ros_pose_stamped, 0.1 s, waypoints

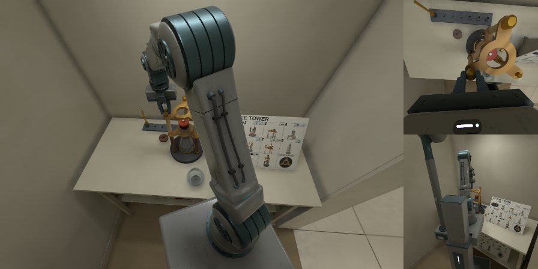R 550 96 351, 0 0 -100, -25 -97 0, 21. Base. Head -19 52. Camera -5 125 861, 58 -21 -79, -33 -94 0
pose: {position: {x: 0.5499, y: 0.0958, z: 0.3508}, orientation: {x: -0.992, y: 0.127, z: 0.000, w: 0.001}}
gripper: {position: 0.0210}
base: {forward: 0.0000, left: 0.0000, turn_left: 0.000}
head: {pan: -0.338, tilt: 0.903}

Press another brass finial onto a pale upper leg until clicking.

pose: {position: {x: 0.5499, y: 0.0960, z: 0.3458}, orientation: {x: -0.992, y: 0.129, z: -0.001, w: 0.001}}
gripper: {position: 0.0000}
